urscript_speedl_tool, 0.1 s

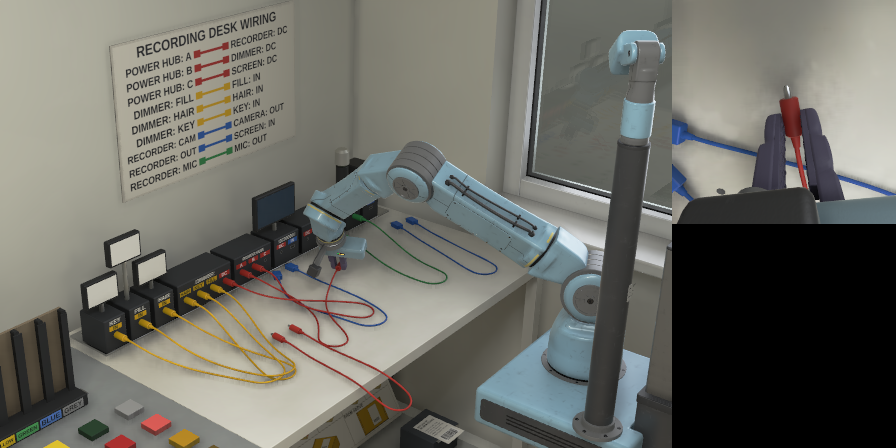R 7 1118 2235, 12 89 43, 96 0 -27, 12. Base. Camera 1155, 0 41 91, 100 -1 0

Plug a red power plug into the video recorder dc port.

speedl(in_tool([0.049, -0.027, 0.013, 0.32, 0.00, -0.64]), a=5)
rq_move(255)
set_base([0.000, 0.000, 0.00])
